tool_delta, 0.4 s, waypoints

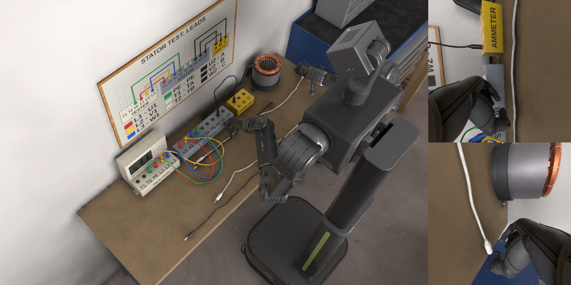R 432 1508 1328, 35 73 59, -86 0 52, 10, tips 15 24 90, 14 56 92, 5 37 62, -8 34 56, -18 33 50. L 64 1509 985, -64 72 -25, 36 0 -93, 8, tips 15 -24 90, 15 -54 92, 5 -37 62, -8 -34 56, -18 -33 50. Base. Camera 2383, 0 85 53, 100 -1 0

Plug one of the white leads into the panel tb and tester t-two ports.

R518499518500500500499t500501500i500500500m500500500r500500500l500500500 L500500500t500500500i500500500m500500500r500500500l500500500 B500500500
